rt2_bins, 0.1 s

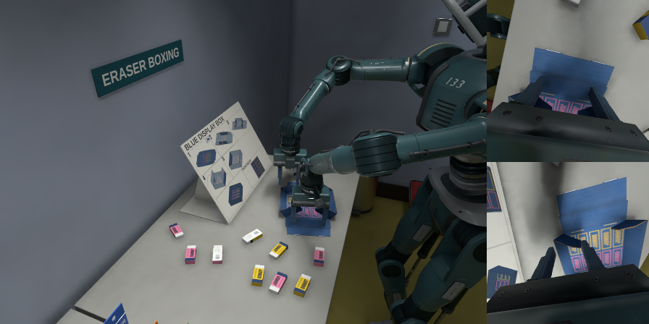R 516 -77 66, 0 1 -100, -100 0 0, 50. L 450 74 15, 0 0 -100, 100 0 0, 84. Base. Camera 539 937 728, 12 -86 -50, -99 -12 -3

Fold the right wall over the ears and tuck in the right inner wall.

0 117 124 128 127 127 128 233 128 126 143 128 128 128 29 128 128 128
